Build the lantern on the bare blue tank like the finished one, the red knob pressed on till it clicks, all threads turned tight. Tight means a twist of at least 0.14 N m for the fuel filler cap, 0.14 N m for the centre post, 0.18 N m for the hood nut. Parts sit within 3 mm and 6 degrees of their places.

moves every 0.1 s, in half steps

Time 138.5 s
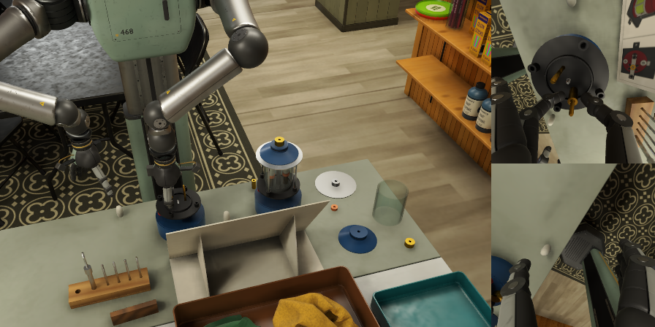C539 R371761546501600500422501563126t500422644i523577645m500576645r477576645e309655523 L437757524498600507506507400023t500521645i523400632m500480647r477401633e495644538

L502494502t500503500m500497500r500496496
L502482502t500504500m500496500r500496496
L502458502t500504500
L506432503500498500500
L516426501500488500500e527442505
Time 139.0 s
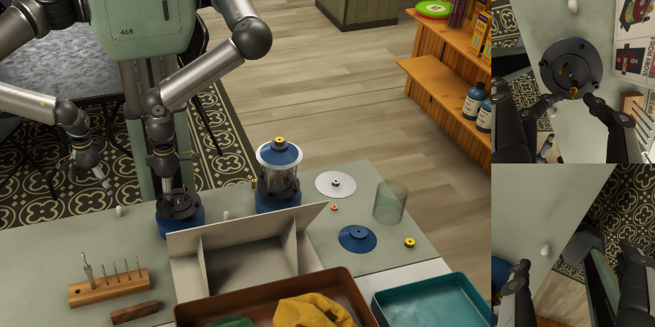C539 R371761546501600500422501563126t500422644i523577645m500576645r477576645e309655523 L437748524498600507506507400031t500525645i523401632m500477647r477401633e498638538

L530442502500478500500r500496496
L549464499500462500500
L570482495500446500500
L587494494500436500500
L591502495498432500500r500496496
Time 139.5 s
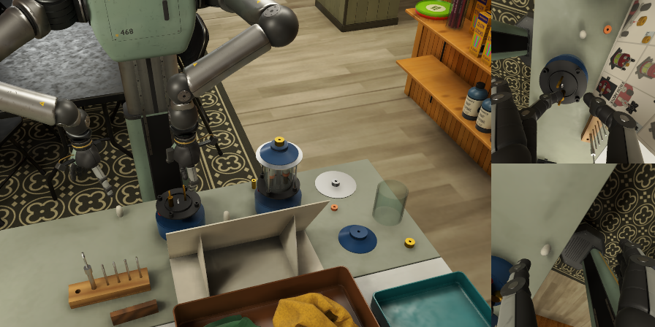C539 R371761546501600500422501563126t500422644i523577645m500576645r477576645e309655523 L454739522496600505550506414031t500525645i523401632m500476647r477402633e514633544

L593510495498428498500
L591518495500430498500
L585534494500434498500e554516539
L581554493500438498500r500496496e544524537
L573572494500442500500
